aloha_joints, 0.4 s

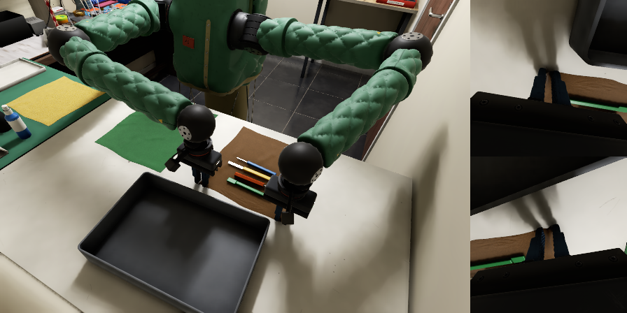R joints 97 -6 -95 78 98 -85 86, 704 349 813, 0 0 -100, -5 -100 0, 15. L joints -49 108 43 100 100 -80 20, 713 596 813, 1 -1 -100, -5 -100 0, 12. Torso joints 445. Base. Camera 1094 620 1404, -64 -28 -72, -44 90 4
[-0.855, 1.889, 0.758, 1.749, 1.749, -1.404, 0.347, 0.11, 1.697, -0.107, -1.657, 1.357, 1.704, -1.490, 1.500, 0.14, 0.445, 0.000, 0.000, 0.000]

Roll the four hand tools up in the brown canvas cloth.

[-0.857, 1.898, 0.753, 1.758, 1.747, -1.403, 0.363, 0.06, 1.693, -0.125, -1.657, 1.331, 1.707, -1.499, 1.492, 0.06, 0.444, 0.000, 0.000, 0.000]
